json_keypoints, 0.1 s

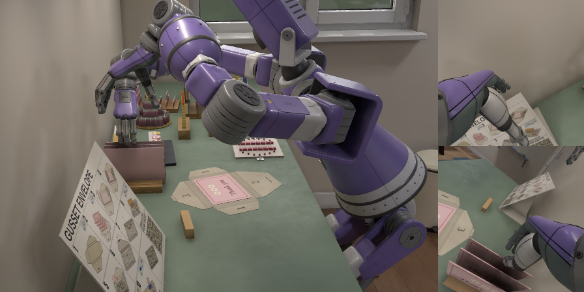R 540 -178 160, 0 -4 -100, 7 100 -4, 13, tips 15 33 124, 21 61 125, 4 61 125, -12 61 122. L 529 119 354, 0 0 -100, -100 0 0, 96, tips 15 12 123, 21 -106 124, 4 -106 125, -13 -107 122. Base. Camera 478 1321 730, -12 -92 -37, -99 13 -1
{"right": {"points": [540.1, -174.0, 279.8, 538.6, -194.9, 160.5, 541.0, -161.8, 159.3], "thumb": [15.2, 32.9, 124.2], "index": [21.4, 61.1, 125.3], "middle": [3.6, 61.0, 124.9], "ring": [-12.3, 61.5, 122.0]}, "left": {"points": [528.7, 118.6, 473.7, 470.7, 118.5, 353.7, 586.7, 118.6, 353.7], "thumb": [15.1, 12.0, 123.1], "index": [21.1, -105.7, 124.2], "middle": [4.0, -106.2, 125.3], "ring": [-12.5, -106.9, 121.6]}, "base": [0.0, 0.0, 0.000]}

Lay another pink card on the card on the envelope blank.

{"right": {"points": [540.2, -173.9, 272.5, 538.6, -194.7, 153.2, 541.0, -162.0, 152.0], "thumb": [15.2, 32.4, 124.2], "index": [21.4, 60.2, 125.3], "middle": [3.7, 61.1, 124.8]}, "left": {"points": [528.7, 118.4, 473.4, 470.8, 118.3, 353.4, 586.8, 118.4, 353.5]}, "base": [-0.1, 0.0, 0.000]}
